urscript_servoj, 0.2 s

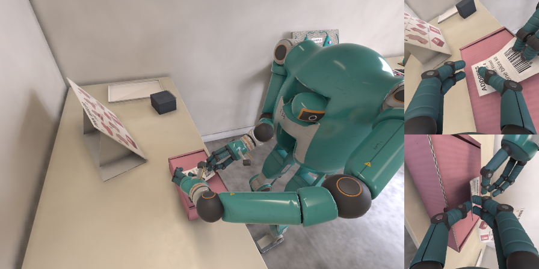R joints 15 -6 -38 112 -40 -71 39, 472 -1 105, 89 0 -46, 46 -2 89, 0, tips 0 -6 145, 12 7 146, -12 6 147. L joints 74 35 -73 53 -34 56 153, 573 2 112, -2 -87 -50, -88 26 -40, 22, tips 0 20 145, 12 -19 147, -12 -19 147. Torso joints 483. Base. Camera 721 433 699, -32 -68 -66, -92 39 4
servoj([0.2662, -0.1106, -0.6668, 1.9552, -0.7033, -1.2475, 0.6724]) # right
rq_move(255) # right
set_thumb([0.000, -0.006, 0.145]) # right
set_index([0.012, 0.007, 0.146]) # right
set_middle([-0.012, 0.006, 0.147]) # right
servoj([1.2947, 0.6158, -1.2804, 0.9193, -0.5965, 0.9760, 2.6676]) # left
rq_move(210) # left
set_thumb([0.000, 0.020, 0.145]) # left
set_index([0.012, -0.019, 0.147]) # left
set_middle([-0.012, -0.019, 0.147]) # left
set_torso([0.483])
set_base([0.000, 0.000, 0.0000])

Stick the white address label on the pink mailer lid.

servoj([0.2669, -0.1106, -0.6662, 1.9562, -0.7023, -1.2484, 0.6708]) # right
set_thumb([0.000, 0.005, 0.140]) # right
set_index([0.012, -0.002, 0.142]) # right
set_middle([-0.012, -0.005, 0.142]) # right
servoj([1.2773, 0.5769, -1.2782, 0.8633, -0.5941, 0.9875, 2.6329]) # left
set_thumb([0.000, 0.020, 0.146]) # left
set_base([0.000, 0.000, -0.0003])
